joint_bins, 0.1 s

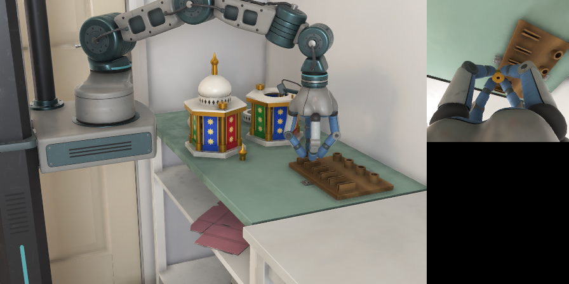R joints -72 115 62 50 0 67 -18, 501 -198 845, 1 0 -100, 91 -41 1, 20, tips 0 -20 156, 21 0 157, 0 19 157, -18 0 157. Torso joints 581. Base. Camera -173 -1286 1304, 34 88 -33, 93 -37 -1

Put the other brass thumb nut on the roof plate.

120 131 128 126 127 130 120 9 128 128 128 128 128 128 128 128 128 128 128 128 128 128 128 128
